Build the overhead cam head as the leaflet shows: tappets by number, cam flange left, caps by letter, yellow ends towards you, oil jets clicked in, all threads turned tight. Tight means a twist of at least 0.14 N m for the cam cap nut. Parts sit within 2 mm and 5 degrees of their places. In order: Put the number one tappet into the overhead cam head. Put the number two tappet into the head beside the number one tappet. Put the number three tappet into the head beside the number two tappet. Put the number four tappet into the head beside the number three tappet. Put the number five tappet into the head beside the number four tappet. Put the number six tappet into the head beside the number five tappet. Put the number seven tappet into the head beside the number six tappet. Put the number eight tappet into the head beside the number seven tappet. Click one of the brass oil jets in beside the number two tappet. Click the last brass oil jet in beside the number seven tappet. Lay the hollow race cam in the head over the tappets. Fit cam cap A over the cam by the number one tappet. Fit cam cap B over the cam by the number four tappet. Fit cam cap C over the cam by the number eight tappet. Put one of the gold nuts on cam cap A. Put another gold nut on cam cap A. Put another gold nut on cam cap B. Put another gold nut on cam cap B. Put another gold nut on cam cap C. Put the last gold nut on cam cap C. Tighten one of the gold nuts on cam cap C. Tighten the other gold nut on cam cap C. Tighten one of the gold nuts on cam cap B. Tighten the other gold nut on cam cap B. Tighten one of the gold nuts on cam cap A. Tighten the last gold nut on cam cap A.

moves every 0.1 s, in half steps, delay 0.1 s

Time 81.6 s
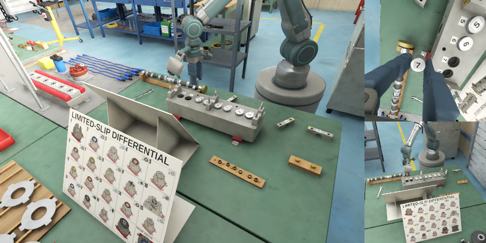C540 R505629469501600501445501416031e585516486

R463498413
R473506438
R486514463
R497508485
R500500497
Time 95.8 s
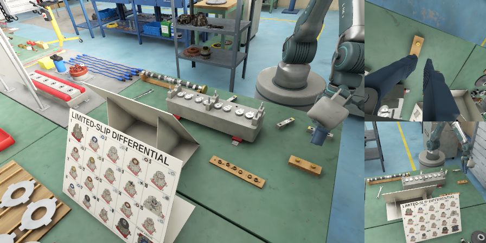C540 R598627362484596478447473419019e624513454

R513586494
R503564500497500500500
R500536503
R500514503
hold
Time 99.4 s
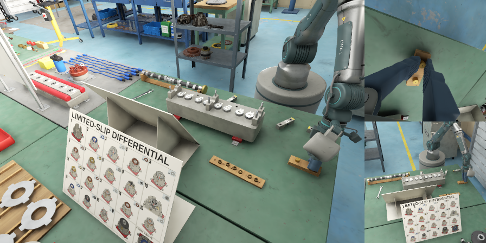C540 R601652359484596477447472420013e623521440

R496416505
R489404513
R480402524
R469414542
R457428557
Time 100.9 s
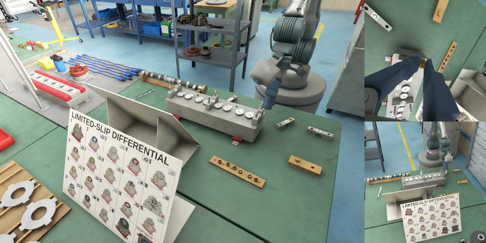C540 R568618404484595474448469420013e625505485

R437500587
R439508583501500502500
R448532569
R461556555501500504500
R478558531
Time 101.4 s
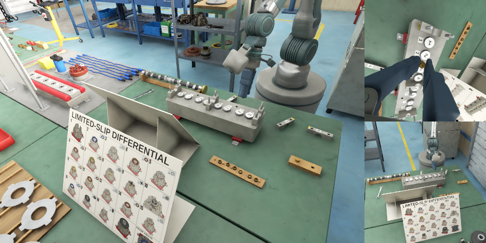C540 R552621425484595472448468421013e624504489

R493546515
R501526504
hold
hold
hold
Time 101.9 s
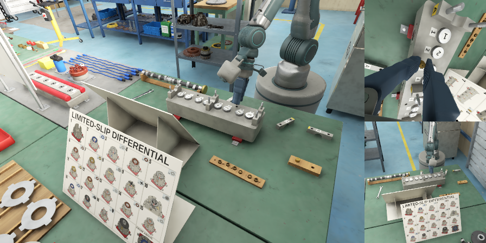C540 R548631429482594473448467421013e618505486

hold
hold
R504498499
hold
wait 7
R503506500
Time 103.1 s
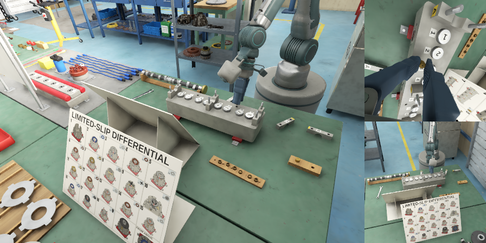C540 R549631429482594473448467421013e618505486

R503512500
R501514502
R501512502
R501512502
R503514500
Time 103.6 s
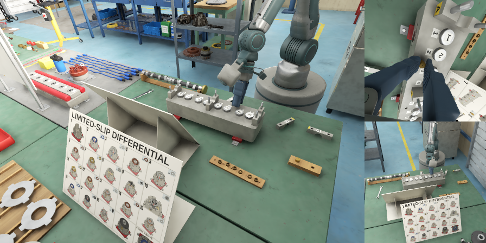C540 R549635429482594473449467421013e615506484

R503516500
R503516500
R501516502
hold
R501512502
R503506500
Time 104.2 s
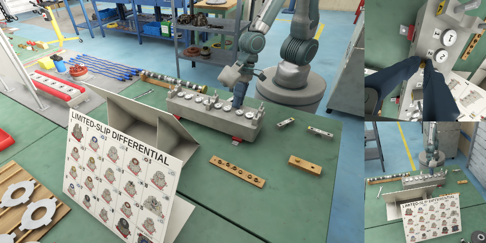C540 R549636429481594472449467421013e614506483

R503500500
R503496500
R501494502
hold
hold
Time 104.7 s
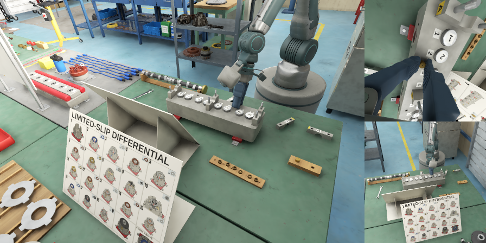C540 R549636429482594473448467421013e614506484

R501494502500500500510
R501494502500500500505
hold
hold
R503498500
hold
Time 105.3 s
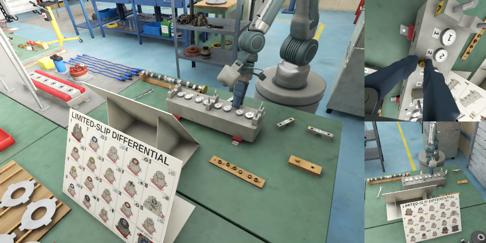C540 R549635429482594473448467421018e615506484

R503490500
R502474499
R504452495
R507430490
R520424473
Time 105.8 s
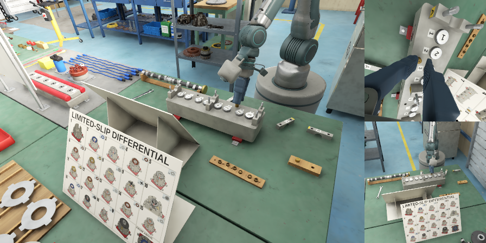C540 R549628428482594473448467421018e618505486

R539438448502500499500
R552462424
R559482414500500497500
R562492412500500497500
R563496413
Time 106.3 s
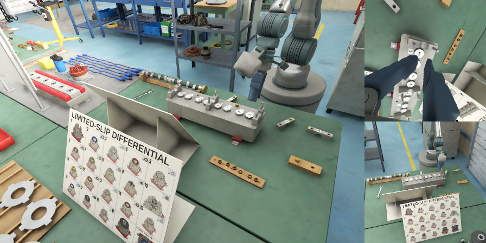C540 R561617411483595475448469421018e625504488

R563496413
R562494414500498497500
R561498413
R562504412500500497500
R562516414
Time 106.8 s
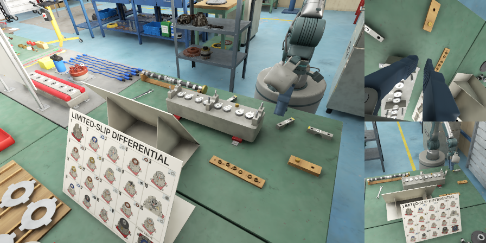C540 R577616387483596476448471420018e623506477

R558532419
R550554432500498497500
R539574448
R526590464
R516596481
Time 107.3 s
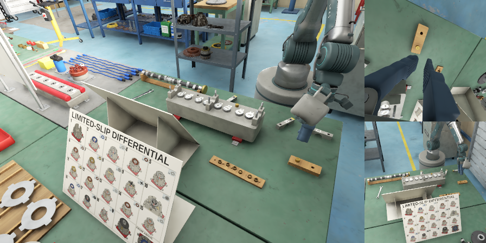C540 R590630368484596478447473419018e622512459

R508586494
R501566502
R500538503
R500514503499500498500
R500500503
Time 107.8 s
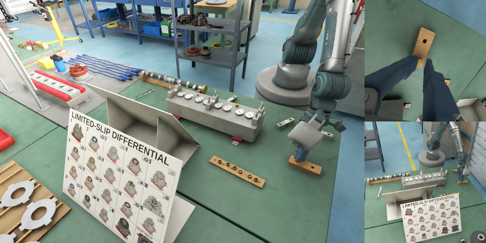C540 R591648366485596477447473419018e619518446

hold
R500498503
hold
R500498503
R498498504
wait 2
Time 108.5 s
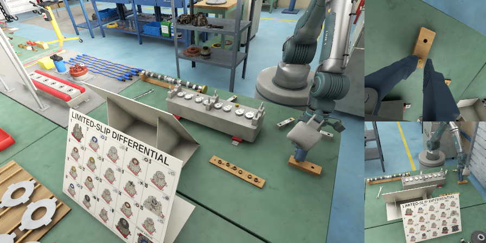C540 R591648366485596477447473420018e619518446

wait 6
R500510503
R500522503
R501526504
R501518504
R501508504
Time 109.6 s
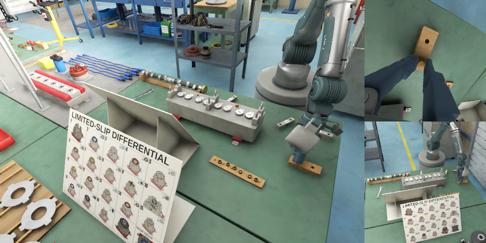C540 R591652366485596477447473419018e618520443

hold
hold
hold
R501498502500500500491
hold
hold
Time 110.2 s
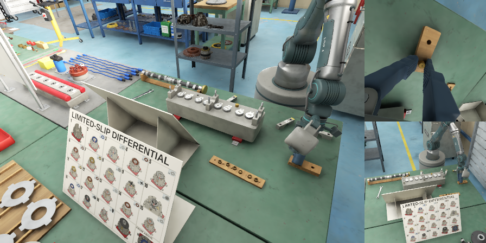C540 R591653367485596477447473420018e618520443

hold
R500488503
R498470501500500500495
R498444501500500500504
R500420503
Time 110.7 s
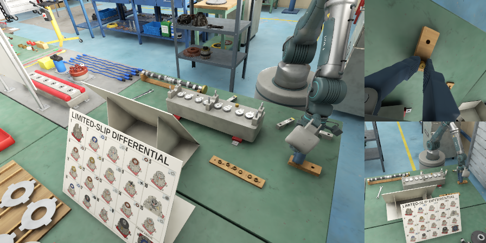C540 R591651367485596477447473419013e618519444

R496404508
R488398514
R475402527
R461410542498500501500
R447428557
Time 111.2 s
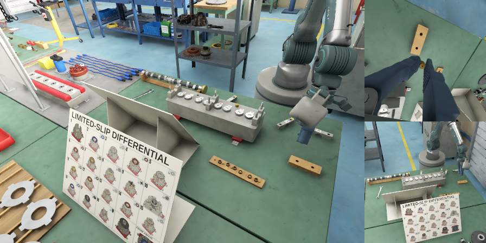C540 R589626370485596477447473419013e621511460

R437448570
R430468574
R428484578500502503500
R426494579
R426498582
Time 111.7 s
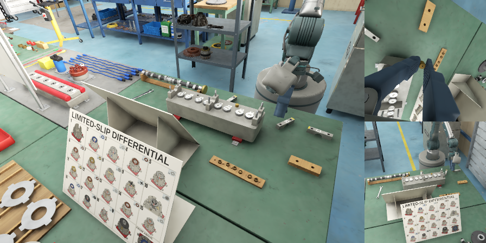C540 R572614388485596475447471420013e622506476

R426498582
R425498581
R425498581500500503500
R426500582
R426498582
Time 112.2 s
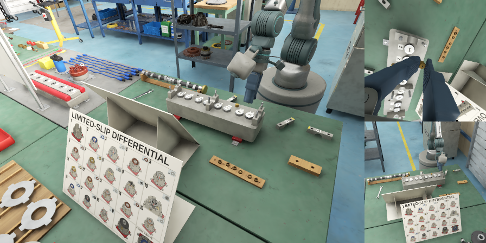C540 R551614409484595474448470420013e620505484

R428498581
R428500581501502502500
R426500582
R426498582500500503500
R426498579
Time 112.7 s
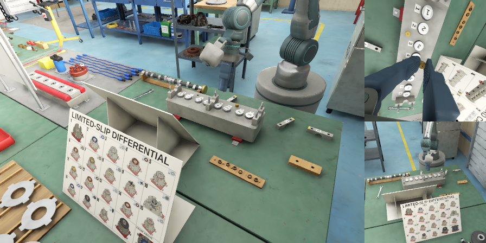C540 R532614431484595473448469421013e615506487

R428506578
R428516578
R438538568501502502500
R454564552
R473572531
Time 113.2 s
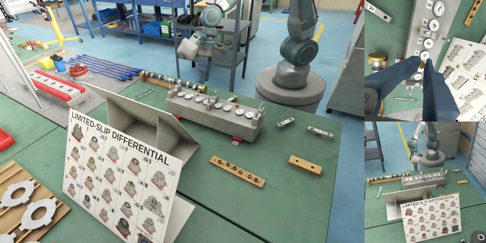C540 R512618451484595472448468421013e603509489

R490562514
R501538504
R504516502
hold
hold
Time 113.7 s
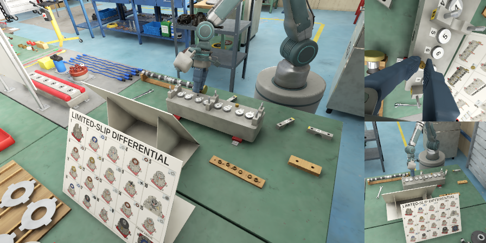C540 R508631456483595473448468421013e593512488

hold
hold
hold
R503496498
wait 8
R504504499
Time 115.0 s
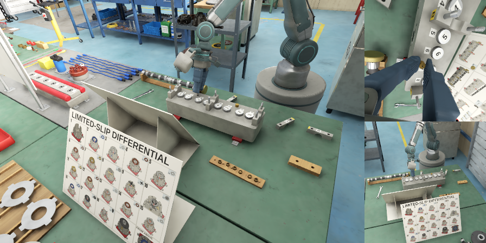C540 R508631455483595473448468421013e593512488

R504512499
R504514499
R503510500
R504510502
R504514502
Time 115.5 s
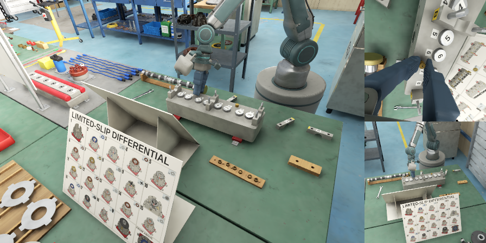C540 R509634455483595473448468421013e592513488

R503516500
R503514500
R503514500
R503514500500500500500
R503510500
R503504500
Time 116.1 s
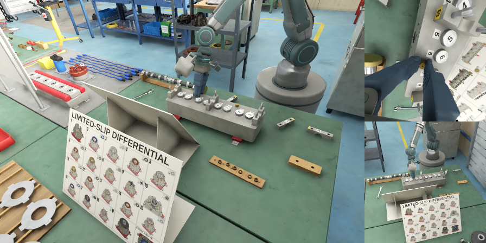C540 R509636455482594473448467421013e590513487

R503498500
R503494500
R503492500
hold
hold
R503494500
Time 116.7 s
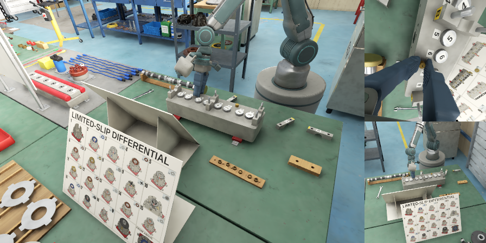C540 R509636455482595473448468421013e591513488

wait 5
R503494500
R503492500
hold
hold
hold
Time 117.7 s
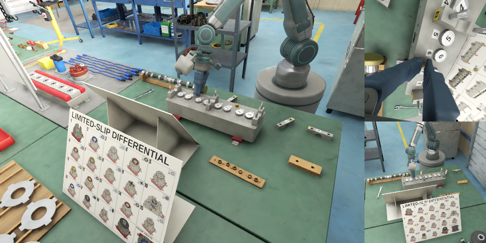C540 R509634455482595473448468421007e592513488

hold
hold
hold
R503498500
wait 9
R500478503
R494460512502500499508
R476464542505500494500
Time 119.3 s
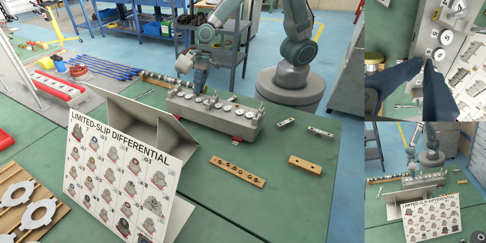C540 R508632456482595473448468421007e593512488

R456482573506500488523
R443496589508498484500
R443498592511498485517
R444496594512500486500
R444496594511500487508
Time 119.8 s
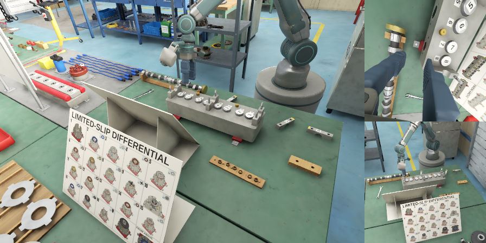C540 R495629476494598480445481418045e583517493

R444498594510498486500
R446502593511498485500
R448516586511500487500
R456532573510500490500
R474542546505500494500
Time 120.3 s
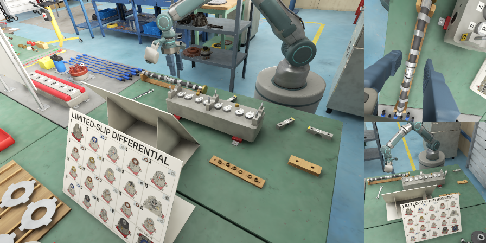C540 R480631501508599489444495417052e565530501

R491542519503500498500
R500524503
R502506499
hold
hold
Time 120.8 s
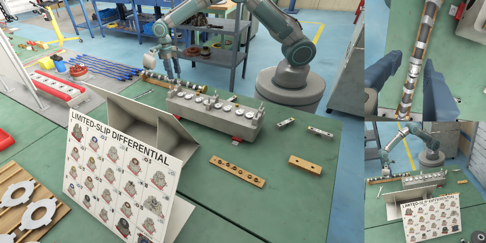C540 R477638505510599491444498417052e558537503

hold
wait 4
R503512500
R503528500
R504540499500498500500
R504540499
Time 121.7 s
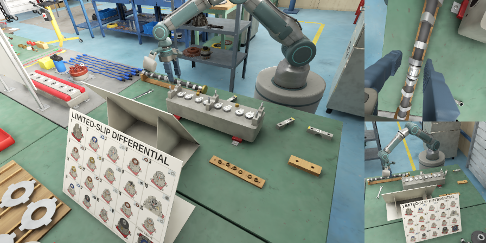C540 R477643505510599491445498417052e557538503

R504536502
R504530502
R505520504
R505510504
R505504504
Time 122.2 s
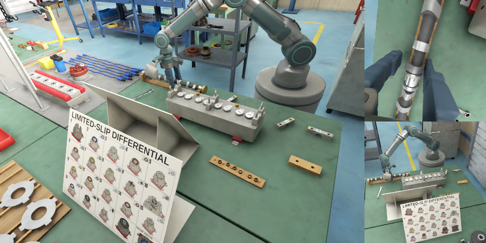C540 R478651506510599491445498416052e554541504

hold
hold
R503496500501500502460
R503496500500500500460
R503496500500500500460
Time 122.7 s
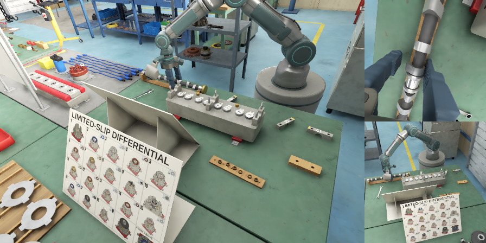C540 R478652506510599492445499416049e554541504

R501498502500500500460
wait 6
R501496502
hold
R501492502
R501488502
R501482502
R501476502
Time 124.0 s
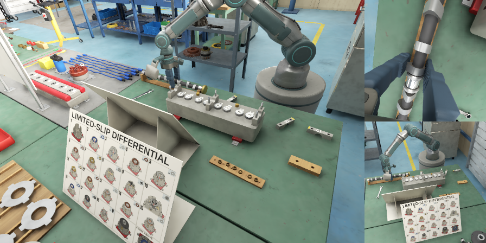C540 R478652506510599491445498416034e554541504

R501470502501500502500
R501466502
R503470500
R500464500
hold
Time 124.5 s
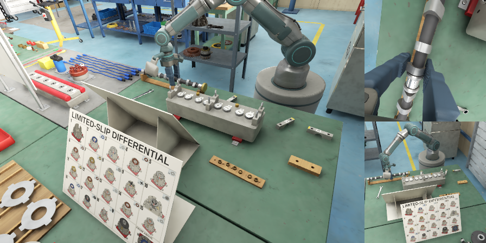C540 R478648506510599491445498416034e556539504

R501478502
hold
hold
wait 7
R503484500504500499500
hold
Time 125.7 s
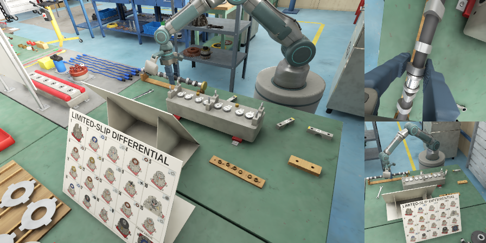C540 R478647506510599491446498416034e556539504

R501480502
R502474503
R502464503
R503458500502500503500
R505448497
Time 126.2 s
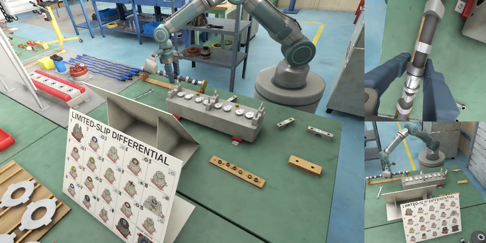C540 R478644506511599491445499416034e557538504

R509440491503500500500
R514432482
R522432469
R536438450
R545448436
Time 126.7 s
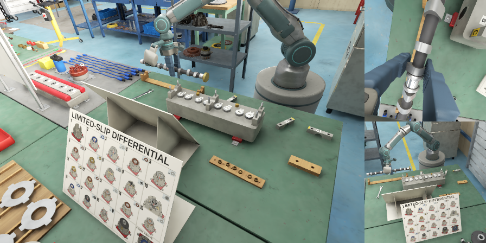C540 R482630500509599492445498416034e566529500

R553458423
R556462416
R559462411
R564462408
R565462405
